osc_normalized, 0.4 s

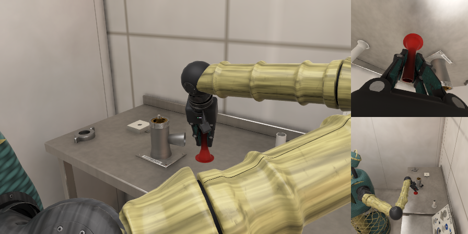R 679 -321 151, 45 -5 -89, 11 99 0, 20. Base. Camera -162 -363 545, 92 14 -36, 14 -99 -3

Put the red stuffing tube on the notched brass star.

[0.331, 0.375, 0.310, 0.003, -0.004, 0.117, 1.00, 0.000, 0.000, 0.000]
